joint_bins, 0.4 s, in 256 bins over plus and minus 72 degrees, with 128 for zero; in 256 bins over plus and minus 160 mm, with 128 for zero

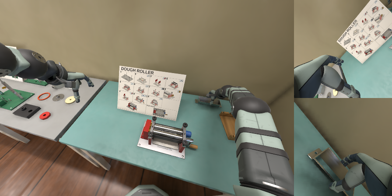R joints 102 22 -22 42 -21 -19 9, 670 -475 900, 0 -1 -100, 96 -27 0, 59, tips 13 3 105, 20 75 106, 6 75 106, -8 34 55. L joints 164 48 41 113 58 -18 -39, 477 254 1173, 0 0 -100, -98 18 0, 81, tips 12 9 104, 20 -88 105, 5 -88 106, -8 -34 55. Torso joints 745. Base. Camera 136 -2 1479, 70 -1 -72, -2 -100 0

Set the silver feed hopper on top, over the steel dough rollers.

126 128 129 126 128 128 128 110 128 138 127 127 124 128 128 123 127 128 128 128 128 128 128 128 128 128 128 255 128 128 128 128 128 128 128 128 128 128 128 128 128 128 128 128
